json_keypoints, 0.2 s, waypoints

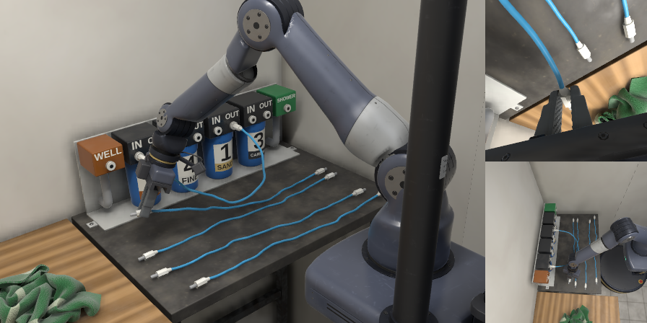R 586 260 904, 14 39 -91, -94 33 0, 14. Base. Camera -456 759 1557, 72 -54 -43, -62 -79 -4
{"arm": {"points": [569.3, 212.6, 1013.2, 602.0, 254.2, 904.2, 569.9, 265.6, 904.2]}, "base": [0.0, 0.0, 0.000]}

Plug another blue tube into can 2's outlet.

{"arm": {"points": [562.6, 215.1, 1056.4, 595.5, 254.0, 947.3, 577.9, 263.8, 947.3]}, "base": [0.2, 0.0, 0.000]}
